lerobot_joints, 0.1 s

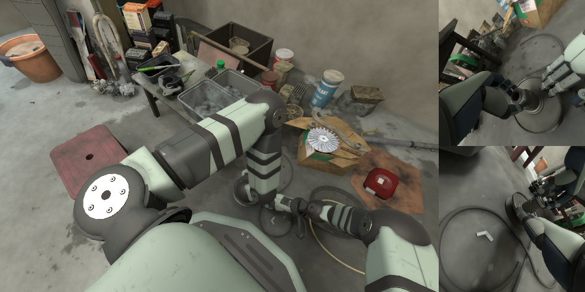R joints 81 -16 -5 65 -40 -5 -71, 421 34 14, 2 4 -100, -9 100 3, 26, tips 47 87 63, 22 121 81, 4 131 83, -15 121 82. L joints 96 -6 25 113 57 39 60, 401 165 84, 0 0 -100, -88 -48 0, 25, tips 8 -20 104, 20 -59 105, 4 -56 104, -8 -35 48. Torso joints 84. Head 43 56. Camera 102 48 806, 41 38 -83, 68 -73 0
{"right_j1.pos": 81.3, "right_j2.pos": -16.3, "right_j3.pos": -4.9, "right_j4.pos": 64.8, "right_j5.pos": -40.2, "right_j6.pos": -4.6, "right_j7.pos": -70.8, "right_grip.pos": 33, "right_thumb_x.pos": 46.7, "right_thumb_y.pos": 87.0, "right_thumb_z.pos": 62.8, "right_index_x.pos": 22.1, "right_index_y.pos": 120.6, "right_index_z.pos": 81.2, "right_middle_x.pos": 3.9, "right_middle_y.pos": 131.0, "right_middle_z.pos": 82.9, "right_ring_x.pos": -15.2, "right_ring_y.pos": 120.9, "right_ring_z.pos": 82.2, "left_j1.pos": 96.1, "left_j2.pos": -5.9, "left_j3.pos": 24.5, "left_j4.pos": 113.2, "left_j5.pos": 57.0, "left_j6.pos": 38.8, "left_j7.pos": 59.7, "left_grip.pos": 30, "left_thumb_x.pos": 7.8, "left_thumb_y.pos": -20.4, "left_thumb_z.pos": 103.6, "left_index_x.pos": 20.0, "left_index_y.pos": -59.1, "left_index_z.pos": 104.9, "left_middle_x.pos": 4.2, "left_middle_y.pos": -56.0, "left_middle_z.pos": 104.1, "left_ring_x.pos": -8.4, "left_ring_y.pos": -34.8, "left_ring_z.pos": 47.8, "t1.pos": 84.4, "pan.pos": 43.0, "tilt.pos": 56.0}

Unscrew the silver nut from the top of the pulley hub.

{"right_j1.pos": 81.0, "right_j2.pos": -18.5, "right_j3.pos": -5.5, "right_j4.pos": 64.2, "right_j5.pos": -35.1, "right_j6.pos": -5.9, "right_j7.pos": -68.1, "right_grip.pos": 14, "right_thumb_x.pos": 46.8, "right_thumb_y.pos": 86.9, "right_thumb_z.pos": 62.8, "right_index_x.pos": 22.1, "right_index_y.pos": 115.6, "right_index_z.pos": 86.2, "right_middle_x.pos": 0.0, "right_middle_y.pos": 106.1, "right_middle_z.pos": 103.9, "right_ring_x.pos": -15.6, "right_ring_y.pos": 114.3, "right_ring_z.pos": 88.6, "left_j1.pos": 93.8, "left_j2.pos": -7.1, "left_j3.pos": 29.3, "left_j4.pos": 107.2, "left_j5.pos": 65.2, "left_j6.pos": 26.5, "left_j7.pos": 73.0, "left_grip.pos": 12, "left_thumb_x.pos": 21.9, "left_thumb_y.pos": -54.0, "left_thumb_z.pos": 89.0, "left_index_x.pos": 17.1, "left_index_y.pos": -39.7, "left_index_z.pos": 98.1, "left_middle_x.pos": 4.2, "left_middle_y.pos": -42.0, "left_middle_z.pos": 98.1, "left_ring_x.pos": -8.4, "left_ring_y.pos": -35.8, "left_ring_z.pos": 46.8, "t1.pos": 83.2, "pan.pos": 43.0, "tilt.pos": 56.0}
